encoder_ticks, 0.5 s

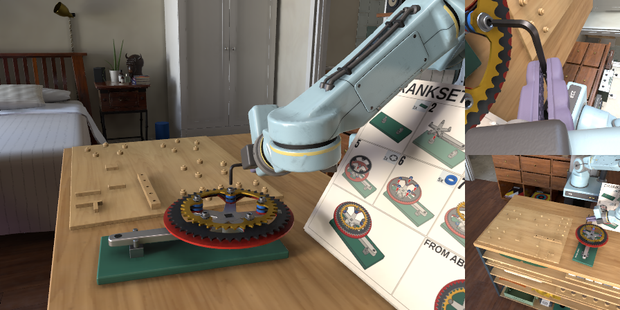R joints -54 67 -41 82 -41 89 10, 561 144 952, -7 -88 -47, -4 -47 88, 4. Torso joints 581. Base. Camera 822 714 1156, -34 -89 -29, -93 35 1
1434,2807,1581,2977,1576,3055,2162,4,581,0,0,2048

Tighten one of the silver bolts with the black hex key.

1397,2789,1578,3069,1554,2896,2222,0,581,0,0,2048
